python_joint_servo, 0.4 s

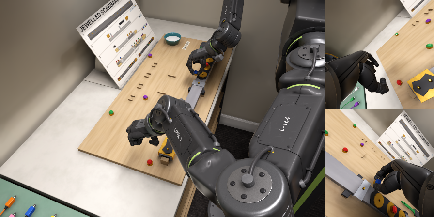R joints 81 45 -115 137 23 -81 105, 393 -118 96, 2 1 -100, 100 2 3, 10, tips 13 27 104, 20 47 105, 6 52 105, -8 35 47, -18 34 43. L joints 74 82 -96 131 38 -55 67, 431 297 129, 0 0 -100, -100 0 0, 22, tips 14 -15 90, 13 -64 91, 5 -36 62, -8 -34 55, -17 -33 50. Torso joints 734. Base. Camera 190 703 744, 28 -64 -71, -93 -37 -3
right.servo_j([1.412, 0.790, -2.012, 2.391, 0.395, -1.416, 1.835])
right.gripper.move(0.010)
right.move_thumb(0.013, 0.027, 0.104)
right.move_index(0.020, 0.047, 0.105)
right.move_middle(0.006, 0.052, 0.105)
right.move_ring(-0.008, 0.035, 0.047)
right.move_little(-0.018, 0.034, 0.043)
left.servo_j([1.284, 1.435, -1.681, 2.286, 0.665, -0.954, 1.164])
left.gripper.move(0.022)
left.move_thumb(0.014, -0.015, 0.090)
left.move_index(0.013, -0.064, 0.091)
left.move_middle(0.005, -0.036, 0.062)
left.move_ring(-0.008, -0.034, 0.055)
left.move_little(-0.017, -0.033, 0.050)
torso.move(0.734)
base.move(0.000, 0.000, 0.000)

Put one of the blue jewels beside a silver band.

right.servo_j([1.617, 0.596, -2.283, 2.416, 0.423, -1.415, 2.120])
right.gripper.move(0.000)
right.move_thumb(0.014, 0.041, 0.099)
right.move_index(0.018, 0.041, 0.103)
right.move_middle(0.005, 0.044, 0.101)
right.move_ring(-0.008, 0.035, 0.048)
right.move_little(-0.018, 0.034, 0.044)
left.servo_j([1.284, 1.436, -1.681, 2.288, 0.664, -0.954, 1.166])
left.move_thumb(0.013, -0.015, 0.090)
left.move_index(0.014, -0.064, 0.092)
left.move_little(-0.018, -0.034, 0.049)
